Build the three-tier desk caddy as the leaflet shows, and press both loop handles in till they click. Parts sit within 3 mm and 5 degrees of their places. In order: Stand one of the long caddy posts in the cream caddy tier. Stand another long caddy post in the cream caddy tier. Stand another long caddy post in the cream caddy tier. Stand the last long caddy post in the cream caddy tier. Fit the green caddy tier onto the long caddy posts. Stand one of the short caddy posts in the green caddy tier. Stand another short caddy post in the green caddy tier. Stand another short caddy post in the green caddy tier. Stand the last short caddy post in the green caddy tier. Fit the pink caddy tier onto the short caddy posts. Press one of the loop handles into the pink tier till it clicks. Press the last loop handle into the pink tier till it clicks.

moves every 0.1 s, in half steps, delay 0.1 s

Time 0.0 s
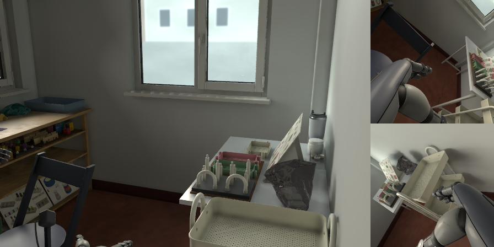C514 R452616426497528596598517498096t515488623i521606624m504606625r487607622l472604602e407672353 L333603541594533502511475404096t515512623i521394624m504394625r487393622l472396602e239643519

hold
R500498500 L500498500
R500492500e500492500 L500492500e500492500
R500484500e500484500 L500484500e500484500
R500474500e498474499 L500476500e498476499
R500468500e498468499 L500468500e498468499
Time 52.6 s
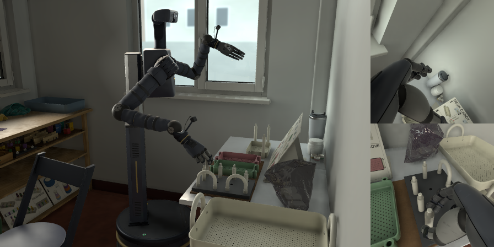C514 R526644636546584529553500415031t515524624i524569625m506570625r490540566l479539559e418593677 L582525802548533418421475444096t515512623i521394624m504394625r487393622l472396602e517566873

Rt500503500i499498500m499498500
Rt500505500i499496499m499496499
Rt500505500i499496499m499496499
Rt501506500i499496499m499496499
Rt501506499i499497499m499496498
Rt501506499i500497499m499496498
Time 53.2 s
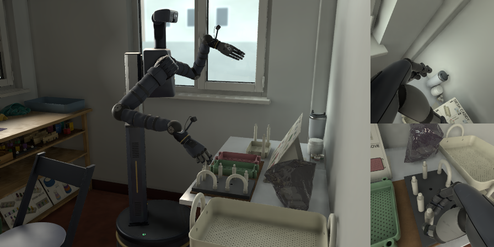C514 R526644636546584529553500415021t515530624i522565624m505565624r490540566l479539559e418593677 L582525802548533418421475444096t515512623i521394624m504394625r487393622l472396602e517566873

Rt501506499i500497499m499496498
Rt500505499i500498500m500496498
Rt500506499m500496498
Rt499506499
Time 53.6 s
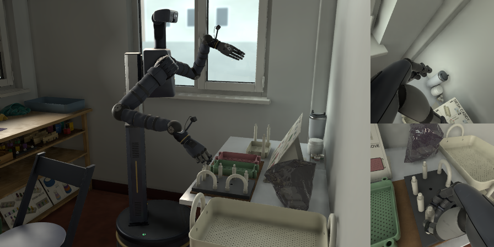C514 R526644636546584529553500415013t516534624i522563623m504561622r490540566l479539559e418593677 L582525802548533418421475444096t515512623i521394624m504394625r487393622l472396602e517566873

Rt499507499
Rt499507498m500496498
R500496500t499508498
R500482500
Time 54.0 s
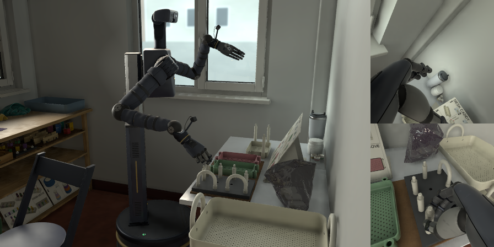C514 R526644636546584529553500415012t515535624i522563624m503561622r490540566l479539559e418593677 L582525802548533418421475444096t515512623i521394624m504394625r487393622l472396602e517566873

R503464503
R516452517500498500500
R532450539500496500500
R551460561500496500500
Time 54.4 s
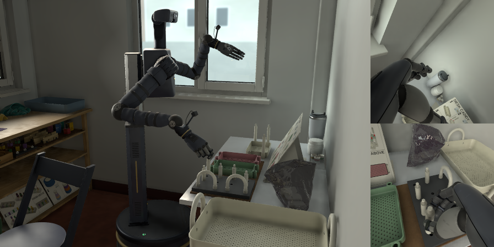C514 R528636639546584529554500416012t515536624i522564624m503561622r490540566l479539559e418592676 L582525802548533418421475444096t515512623i521394624m504394625r487393622l472396602e517566873

R563472575500494500500
R569482581500492500500
R569486583500492500500e555542498
R569490583500492500500e556534488
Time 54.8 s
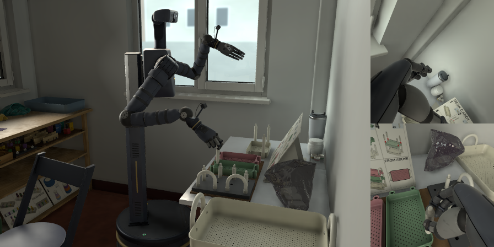C514 R541631655544584531558500418012t515536624i522564624m503561622r490540566l479539559e426602679 L582525802548533418421475444096t515512623i521394624m504394625r487393622l472396602e517566873

R569492581500492500500e565538499
R569494583500492500500e573546514
R568494585500492500500e579546524
R571494584500492500500e581542529
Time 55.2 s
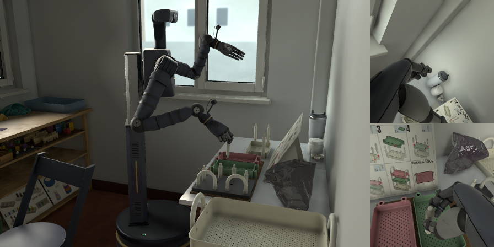C514 R556629673543584533562500422012t515536624i522564624m503561622r490540566l479539559e440611679 L582525802548533418421475444096t515512623i521394624m504394625r487393622l472396602e517566873

R571494584502492501500e582532518
R569496583502492501500e580522503
R567498583500492500500e581520508
R569498583500494500500e583518523
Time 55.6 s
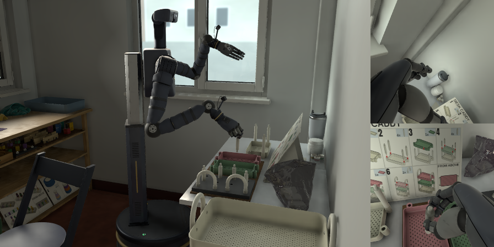C514 R571628691540584536567500425012t515536624i522564624m503561622r490540566l479539559e458618683 L582525802548533418421475444096t515512623i521394624m504394625r487393622l472396602e517565873

R569498583501494498500e586510511
R567500583501492498500e581506514
R561504575500492500500e576502512
R547508558e558496501
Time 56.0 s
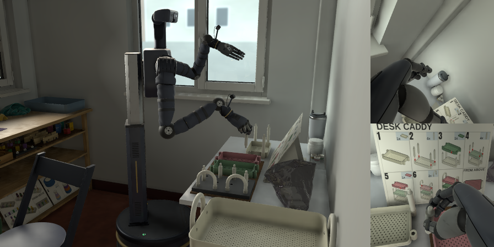C514 R586628709539584538570500429012t515536624i522564624m503561622r490540566l479539559e476621686 L582525802548533418421475444096t515512623i521394624m504394625r487393622l472396602e517566873

R531512536500496500500e536496498
R514510517e514498502
Re501500502
hold
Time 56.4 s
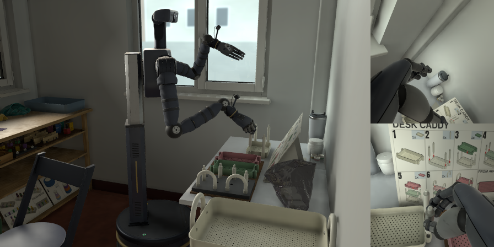C514 R592630716538584539572500431012t515536624i522564624m503561622r490540566l479539559e485620687 L582525802548533418421475444096t515512623i521394624m504394625r487393622l472396602e517565873

hold
R498512501499500498500
R497526503
R495534503499500498500
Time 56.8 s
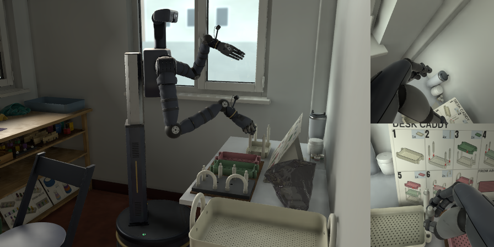C514 R592632716538584538572499431012t515536624i522564624m503561622r490540566l479539559e484620687 L582525802548533418421475444096t515512623i521394624m504394625r487393622l472396602e517566873

R498536501
R498534501498500499500
R499526502
R500512500
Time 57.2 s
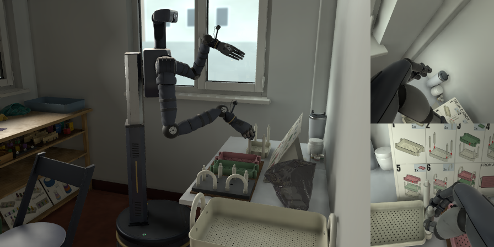C514 R591639716539584538572498431012t515536624i522564624m503561622r490540566l479539559e481621688 L582525802548533418421475444096t515512623i521394624m504394625r487393622l472396602e517565873

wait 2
Rt500504499i500499500m500498499
Rt501500500i500499500m500499500
R500498500t500498500i500501500m500502500
R500494500t500497500i500503500m500503500
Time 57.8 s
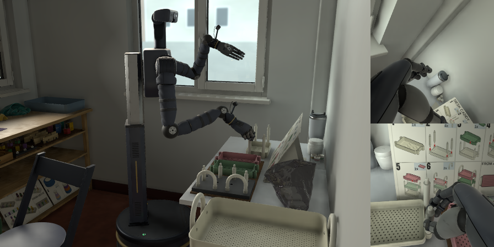C514 R591640716539584537572497431012t515535624i522564624m503561622r490540566l479539559e480621688 L582525802548533418421475444096t515512623i521394624m504394625r487393622l472396602e517565873

R497480497t500496500i500504500m500505500e505498491
R492464491t500489500i500508501m500509502e504498487
R482452484496498499500t500489500i501506501m501507502e499496481
R472452475492496500500t500492500i501503501m502504502e490494470
